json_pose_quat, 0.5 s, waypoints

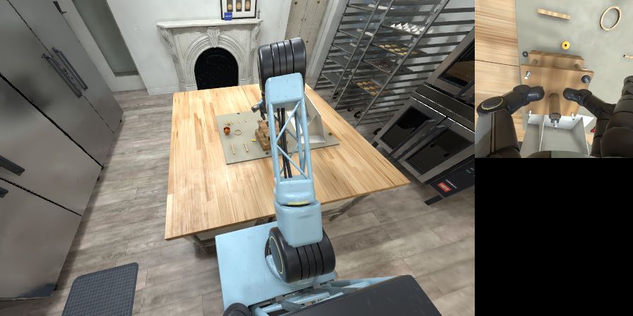R 824 -194 1122, 4 -12 -99, 99 12 2, 32, tips 0 -29 157, 30 124 157, 0 26 160, -30 122 159. Base. Camera 15 187 1793, 62 -14 -77, -22 -98 0
{"arm": {"position": [0.824, -0.194, 1.122], "rotation": [0.053, 0.663, 0.746, -0.033], "gripper": 0.032, "thumb": [0.000, -0.029, 0.157], "index": [0.030, 0.124, 0.157], "middle": [0.000, 0.026, 0.160], "ring": [-0.030, 0.122, 0.159]}, "base": [0.000, 0.000, 0.000]}

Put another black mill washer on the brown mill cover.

{"arm": {"position": [0.754, -0.196, 1.118], "rotation": [0.113, 0.343, 0.932, -0.026], "thumb": [0.000, -0.028, 0.158], "index": [0.030, 0.125, 0.156], "ring": [-0.030, 0.125, 0.156]}}
